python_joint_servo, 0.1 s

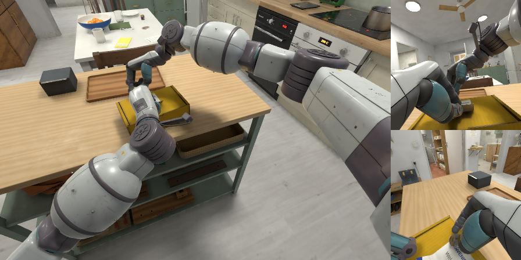R joints 105 36 -77 70 119 -62 -12, 842 -72 101, -41 39 -82, 70 72 -1, 0, tips 21 45 153, 24 71 155, 8 55 93. L joints 69 18 -61 116 -26 -78 87, 755 -108 110, 69 -28 -67, -72 -29 -63, 0, tips 22 -45 153, 26 -60 154, 9 -56 79. Torso joints 414. Base. Camera 218 -32 516, 63 -29 -72, -41 -91 0
right.servo_j([1.837, 0.629, -1.344, 1.224, 2.077, -1.080, -0.203])
right.gripper.move(0.000)
right.move_thumb(0.021, 0.045, 0.153)
right.move_index(0.024, 0.071, 0.155)
right.move_middle(0.008, 0.055, 0.093)
left.servo_j([1.201, 0.321, -1.061, 2.022, -0.462, -1.356, 1.517])
left.gripper.move(0.000)
left.move_thumb(0.022, -0.045, 0.153)
left.move_index(0.026, -0.060, 0.154)
left.move_middle(0.009, -0.056, 0.079)
torso.move(0.414)
base.move(0.000, 0.000, 0.000)

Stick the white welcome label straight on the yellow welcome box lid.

right.servo_j([1.826, 0.622, -1.342, 1.211, 2.073, -1.076, -0.216])
left.move_thumb(0.026, -0.060, 0.148)
left.move_index(0.027, -0.051, 0.150)
left.move_middle(0.009, -0.055, 0.079)
